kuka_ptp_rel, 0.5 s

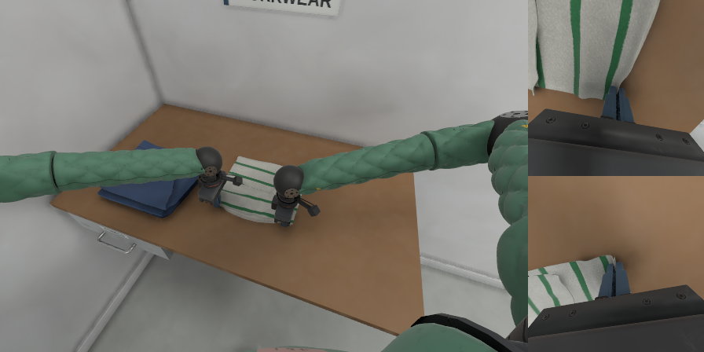R joints 73 48 -106 125 -117 74 21, 537 -156 813, 0 0 -100, -88 47 0, 3. L joints 74 35 -102 109 69 -75 -40, 653 62 813, 0 0 -100, -88 48 0, 3. Torso joints 755. Base. Head -10 48. Camera 139 -15 1512, 65 -12 -75, -17 -98 0

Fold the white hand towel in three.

R: PTP_REL {A1 2.06, A2 0.51, A3 0.18, A4 1.29, A5 1.84, A6 0.81, A7 0.08}
R: GRIP(2.9)
L: PTP_REL {A1 1.22, A2 0.32, A3 0.88, A4 1.12, A5 1.26, A6 -1.30, A7 0.19}
L: GRIP(3.0)
